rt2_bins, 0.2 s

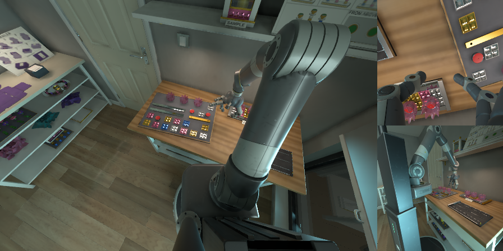R 540 -109 141, 0 0 -100, 64 77 0, 58, tips 0 -42 176, 30 125 157, 0 39 178, -30 125 157. Camera 10 157 824, 53 0 -85, 1 -100 0

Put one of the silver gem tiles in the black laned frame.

0 126 116 128 128 128 122 158 128 128 128 128 128 128 128 128 128 128 128 128
